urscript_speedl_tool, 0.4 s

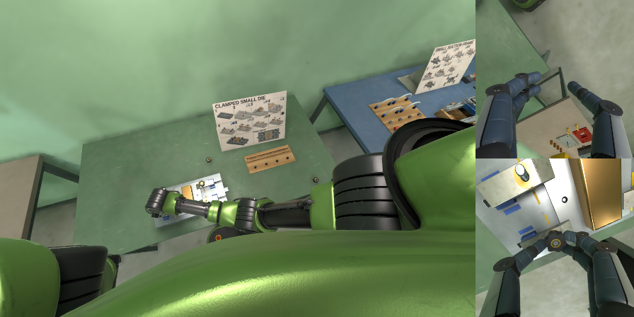R -326 863 131, 13 99 -1, 99 -14 -2, 23, tips 0 -21 146, 12 21 147, -12 17 147. L -705 606 -186, 0 100 0, -38 0 -93, 40, tips 0 29 145, 12 -28 146, -12 -29 147. Base. Camera 957, 0 90 43, 100 0 0

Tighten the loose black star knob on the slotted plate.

speedl(in_tool([-0.002, 0.006, 0.000, -0.01, 0.19, -1.37]), a=5) # right
rq_move(179) # right
set_thumb([0.000, -0.014, 0.000]) # right
set_index([0.000, 0.015, 0.001]) # right
set_middle([0.000, 0.022, 0.000]) # right
speedl(in_tool([0.000, 0.000, 0.000, 0.00, 0.00, 0.00]), a=5) # left
rq_move(173) # left
set_thumb([0.000, 0.000, 0.000]) # left
set_index([0.000, 0.000, 0.000]) # left
set_middle([0.000, 0.000, 0.000]) # left
set_base([0.000, 0.000, 0.000])
